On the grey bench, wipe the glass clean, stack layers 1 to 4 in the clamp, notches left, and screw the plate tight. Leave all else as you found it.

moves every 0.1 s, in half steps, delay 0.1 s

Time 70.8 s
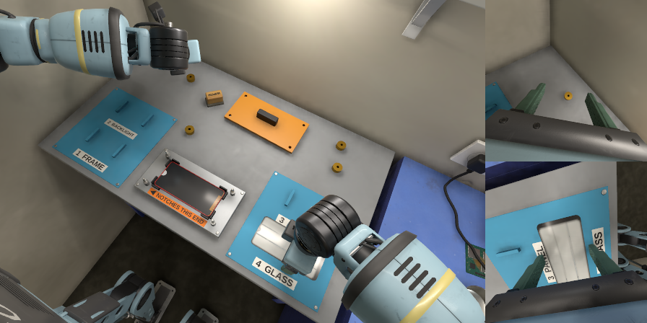C562 R532652279500600501450501414072e571570215 L461628396488571570598499517077e394573341

hold
hold
hold
R502488499
R498472501
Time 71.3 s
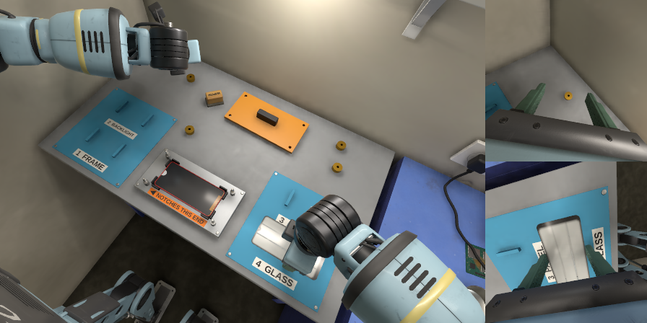C562 R532650278500600501450501414066e571569215 L461628396488571570598500517077e394573341

R488456507
R483456510
R491476508
hold
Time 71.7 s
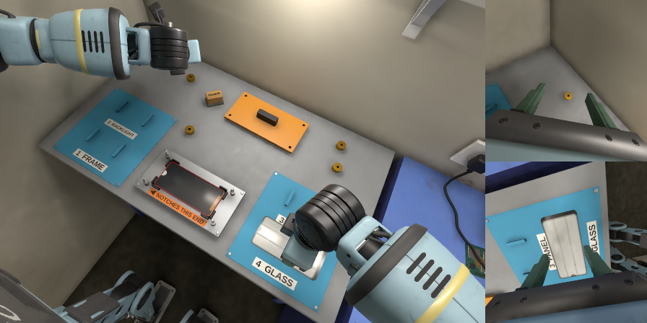C562 R530643280500600501450501414066e572567216 L460628396488571570598499517077e394573341

R500500500
hold
R500500500
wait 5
R502500499
hold
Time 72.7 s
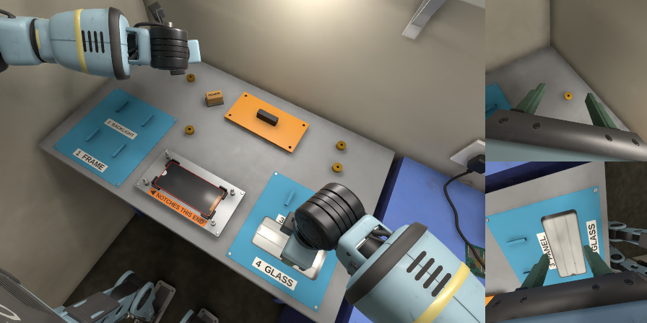C562 R530643280500600501450501414066e572567216 L461628396488571570598499517077e394573341

R501500497
hold
hold
R505500497500500500528
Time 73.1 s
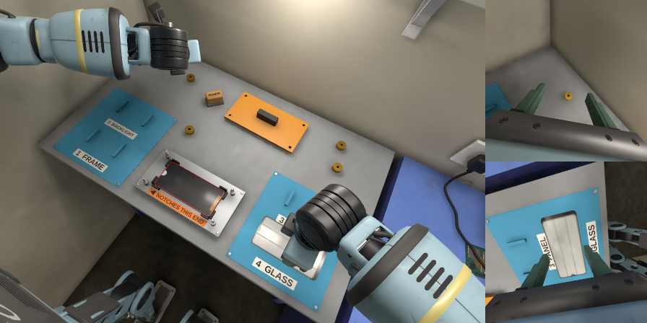C562 R530643279500600501450501414066e572567216 L461628396488571570598499517077e394573341

R510498494498500501500
R510498494
R507500496
R503500498
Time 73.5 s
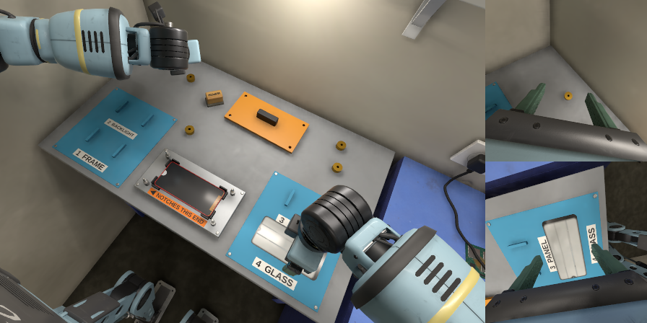C562 R532643278500600501450500414094e573566214 L461628396488571570598499517077e394573341

hold
R502500499
hold
hold
hold
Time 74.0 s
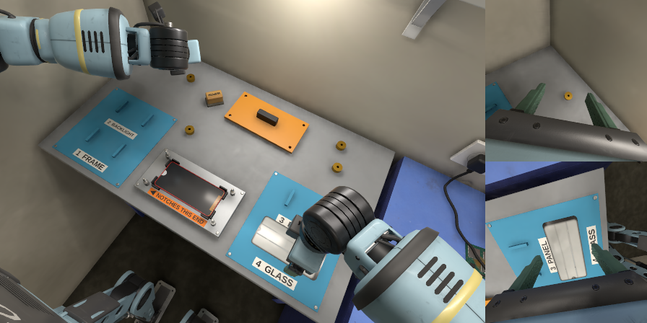C562 R533643278500600500450500414094e573566214 L461628396488571570598499517077e394573341

hold
R498512501499500498490
R498524501
R498534501502500499500
R501536502
